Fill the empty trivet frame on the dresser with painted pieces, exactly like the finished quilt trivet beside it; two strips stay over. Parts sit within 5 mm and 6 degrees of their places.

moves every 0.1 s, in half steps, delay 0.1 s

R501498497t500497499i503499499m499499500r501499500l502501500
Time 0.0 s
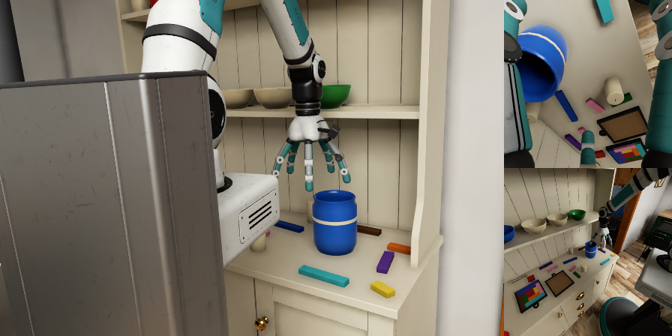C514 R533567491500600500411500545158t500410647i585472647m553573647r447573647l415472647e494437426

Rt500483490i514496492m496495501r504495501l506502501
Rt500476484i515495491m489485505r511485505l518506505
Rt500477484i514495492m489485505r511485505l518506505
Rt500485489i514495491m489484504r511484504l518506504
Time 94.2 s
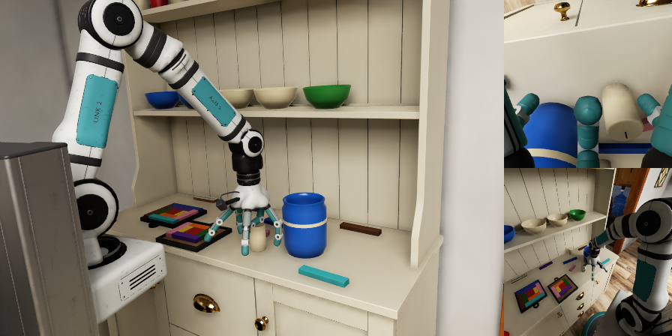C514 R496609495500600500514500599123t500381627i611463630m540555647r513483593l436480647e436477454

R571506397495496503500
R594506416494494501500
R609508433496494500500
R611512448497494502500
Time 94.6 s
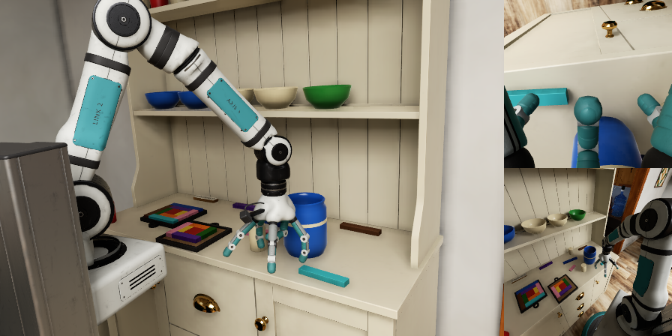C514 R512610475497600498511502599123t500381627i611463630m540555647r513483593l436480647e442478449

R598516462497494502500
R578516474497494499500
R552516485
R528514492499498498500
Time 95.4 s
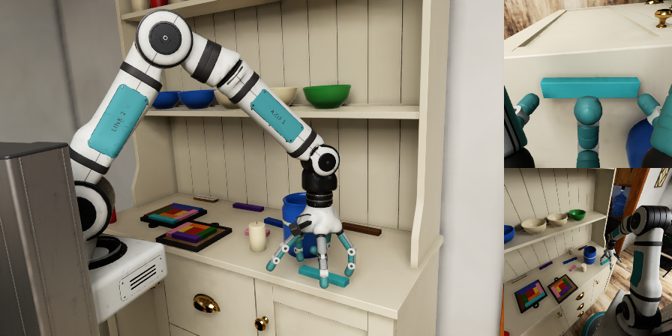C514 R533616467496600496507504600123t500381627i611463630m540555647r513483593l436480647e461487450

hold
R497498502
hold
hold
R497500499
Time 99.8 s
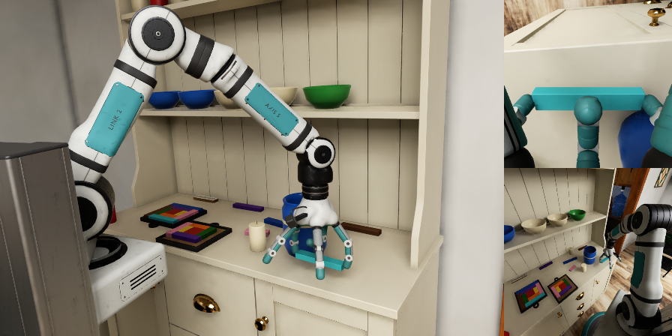C514 R531609469497600496506504600126t500381627i611463630m542559647r513483593l432478647e457485450

R421446575
R414470586
R412484590
R411490593
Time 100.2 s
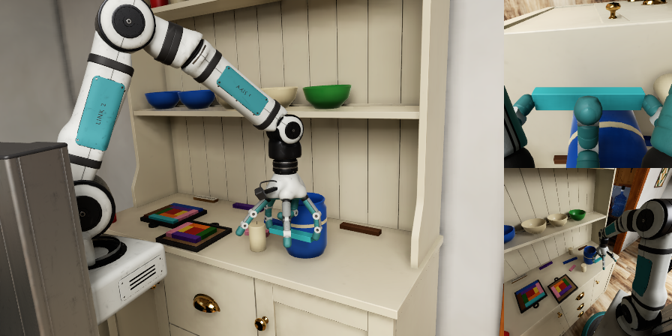C514 R514600486497600496506505600126t500381627i611463630m542559647r513483593l432478647e443478451

R411492593
R412494595
R412496595
R415498595501498502500
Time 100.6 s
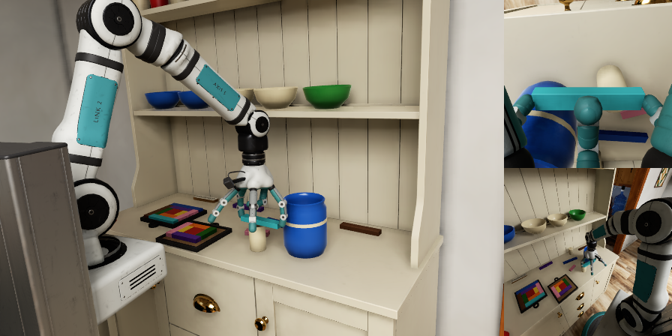C514 R496598506497600495506505600126t500381627i611463630m542559647r513483593l432478647e435476454

R415500595501496502500
R416502597
R417502599503496501500
R417504599503494501500
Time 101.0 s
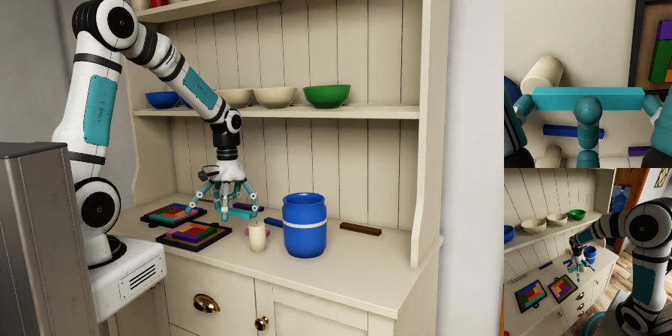C514 R477598526497600495504505600126t500381627i611463630m542559647r513483593l432478647e431477460

R419506598501494502500
R420512597501494502500
R425524594503494501500
R434538584503494501500
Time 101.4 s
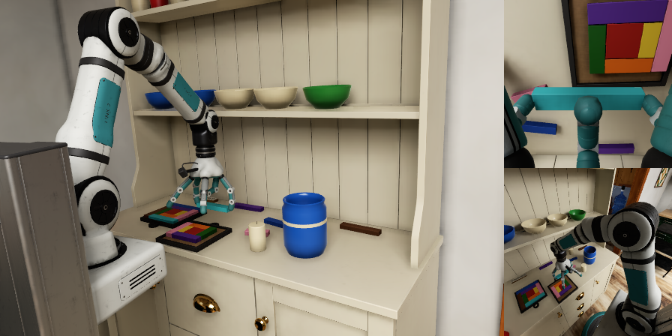C514 R460600547498600495500505600126t500381627i611463630m542559647r513483593l432478647e429480470

R455554557501496502500
R476562531
R492550510503498501500
R498532501
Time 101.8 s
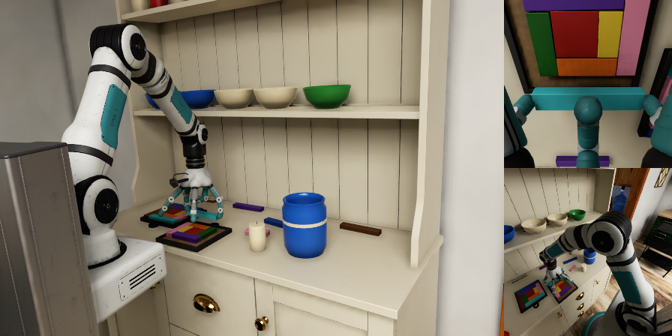C514 R452612558497600495497505600126t500381627i611463630m542559647r513483593l432478647e429486483

R501514497
hold
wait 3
R502498496
R504498495
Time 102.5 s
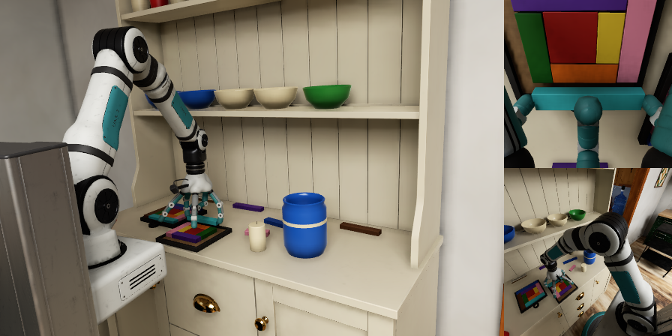C514 R451615558497600496497504600126t500381627i611463630m542559647r513483593l432478647e429488485

hold
hold
hold
R502502499
R502506499
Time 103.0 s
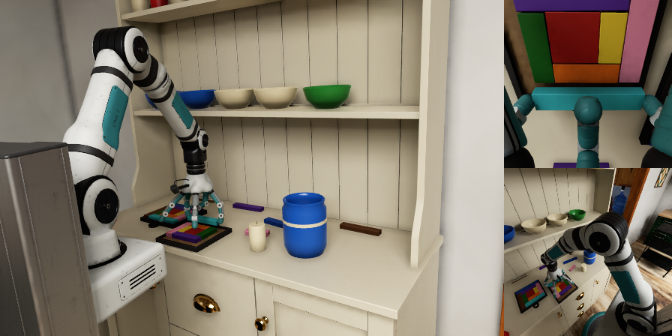C514 R452615558497600496497504600126t500381627i611463630m542559647r513483593l432478647e430488485

R501508497
R501510497
R499508494
R498504492
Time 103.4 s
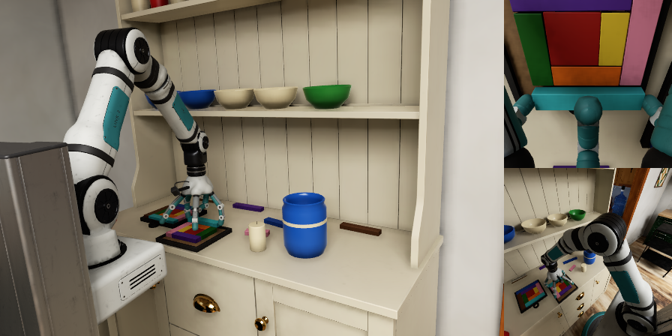C514 R452617558497600496497504600126t500381627i611463630m542559647r513483593l432478647e430488486

R499500494
R501502497
R501504497
R501504497
